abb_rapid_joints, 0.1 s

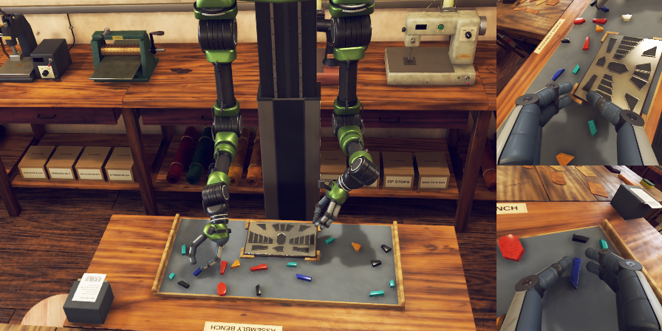R joints 1 -6 93 19 -39 75, 588 -275 919, 66 -49 -58, -37 -87 32, 19, tips 0 -19 146, 12 17 146, -12 17 146. L joints 8 -8 111 44 -114 9, 459 119 993, 50 -53 -68, -86 -40 -33, 21, tips 0 19 145, 12 -19 147, -12 -19 147. Torso joints 764. Base. Camera 1913 122 2356, -78 -12 -61, -10 99 -7
T_ROB_R: MoveAbsJ [1.1,-6.5,92.9,18.5,-39.3,74.7], vmax, fine, tool0;
T_ROB_R: g_MoveTo 19.0;
T_ROB_R: Set_thumb [0.0,-18.8,145.6];
T_ROB_R: Set_index [11.5,17.3,146.2];
T_ROB_R: Set_middle [-11.5,17.3,146.2];
T_ROB_L: MoveAbsJ [7.7,-7.8,110.8,43.8,-114.2,9.2], vmax, fine, tool0;
T_ROB_L: g_MoveTo 20.6;
T_ROB_L: Set_thumb [0.0,19.1,145.3];
T_ROB_L: Set_index [11.5,-18.6,146.7];
T_ROB_L: Set_middle [-11.5,-18.6,146.7];
Set_torso [764.1];
Set_base [0.0,0.0,0.0];

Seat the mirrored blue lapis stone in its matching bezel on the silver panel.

T_ROB_R: MoveAbsJ [1.1,-6.6,92.9,18.9,-39.1,74.4], vmax, fine, tool0;
T_ROB_R: g_MoveTo 18.8;
T_ROB_R: Set_thumb [0.0,-19.1,144.9];
T_ROB_R: Set_index [11.5,17.1,146.3];
T_ROB_R: Set_middle [-11.5,17.1,146.3];
T_ROB_L: MoveAbsJ [7.7,-7.9,110.9,43.8,-114.2,9.2], vmax, fine, tool0;
T_ROB_L: Set_thumb [0.0,19.4,145.4];
T_ROB_L: Set_index [11.5,-18.2,146.2];
T_ROB_L: Set_middle [-11.5,-18.2,146.2];
Set_base [0.2,-0.2,0.0];
